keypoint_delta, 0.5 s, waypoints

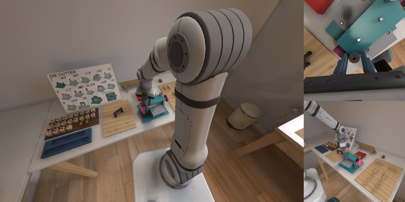R -35 522 442, 0 100 0, 97 0 -24, 32. Base. Camera 657, 0 75 66, 100 0 0

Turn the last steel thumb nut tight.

R500500500530500491469501510
